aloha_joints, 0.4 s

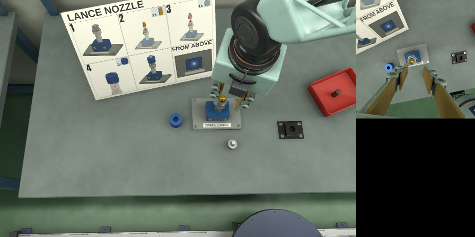R joints -33 28 124 0 28 -126, 541 329 194, 0 0 -100, -36 -93 0, 46. Torso joints 161. Camera 276 473 894, 30 -1 -96, -3 -100 0
[-0.572, 0.483, 2.159, 0.003, 0.497, -2.203, 0.26, 0.161]

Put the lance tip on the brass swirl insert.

[-0.600, 0.489, 2.339, 0.005, 0.316, -2.177, 0.26, 0.161]
